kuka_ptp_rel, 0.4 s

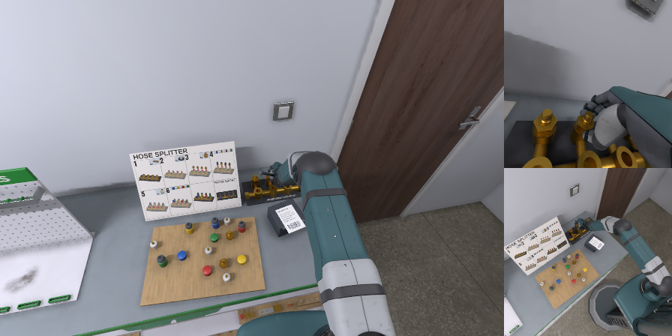R joints -4 74 72 -12 31, 776 75 65, 20 32 -93, 93 -35 7, 20, tips 3 36 121, 26 69 126, 7 72 125. Torso joints 835. Base. Camera 20 172 928, 69 -1 -73, -2 -100 0

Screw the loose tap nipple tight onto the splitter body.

PTP_REL {A1 0.33, A2 0.51, A3 3.19, A4 -8.03, A5 10.71}
GRIP(4.8)
SET_thumb({thumb_x 1.1, thumb_y 0.5, thumb_z -1.2})
SET_index({index_x -0.5, index_y -1.2, index_z -1.7})
SET_middle({middle_x -0.5, middle_y -1.5, middle_z -0.5})
